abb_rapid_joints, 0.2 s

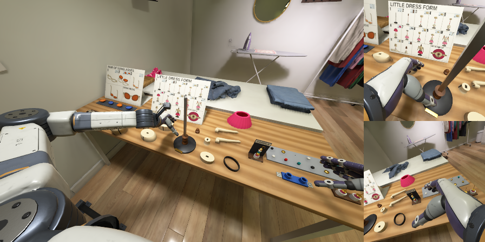R joints -1 40 25 133 -118 72 -117, 479 -293 215, 35 74 -57, 91 -43 0, 96, tips 15 -12 123, 21 106 124, 4 106 125, -13 107 122, -28 104 102. L joints 83 72 -96 120 38 -48 116, 569 264 126, 31 -53 -79, -84 -55 3, 96, tips 15 12 123, 21 -106 124, 4 -106 125, -13 -106 122, -28 -101 104. Torso joints 591. Base. Head 23 39. Camera 128 33 573, 71 31 -63, 40 -92 0
T_ROB_R: MoveAbsJ [-1.3,40.3,24.9,132.9,-117.9,72.0,-117.0], vmax, fine, tool0;
T_ROB_R: g_MoveTo 96.0;
T_ROB_R: Set_thumb [15.0,-12.0,123.1];
T_ROB_R: Set_index [21.1,105.6,124.2];
T_ROB_R: Set_middle [4.0,106.3,125.3];
T_ROB_R: Set_ring [-12.5,106.7,121.6];
T_ROB_R: Set_little [-28.1,104.4,102.2];
T_ROB_L: MoveAbsJ [82.7,72.2,-96.3,120.1,38.0,-47.7,116.1], vmax, fine, tool0;
T_ROB_L: g_MoveTo 96.0;
T_ROB_L: Set_thumb [14.7,12.0,122.6];
T_ROB_L: Set_index [20.9,-105.9,124.0];
T_ROB_L: Set_middle [3.6,-106.1,125.4];
T_ROB_L: Set_ring [-12.6,-106.4,121.6];
T_ROB_L: Set_little [-27.7,-101.2,103.9];
Set_torso [591.0];
Set_base [0.0,0.0,0.0];
Set_head [23.4,39.4];

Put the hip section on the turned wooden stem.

T_ROB_R: MoveAbsJ [-1.2,40.3,24.9,132.7,-117.9,72.0,-117.1], vmax, fine, tool0;
T_ROB_L: MoveAbsJ [83.3,75.0,-98.0,110.1,50.1,-32.4,97.5], vmax, fine, tool0;
T_ROB_L: Set_thumb [14.8,12.1,122.6];
T_ROB_L: Set_index [20.8,-106.0,123.9];
T_ROB_L: Set_middle [3.6,-106.3,125.4];
T_ROB_L: Set_ring [-12.6,-106.6,121.6];
T_ROB_L: Set_little [-28.4,-104.4,101.8];
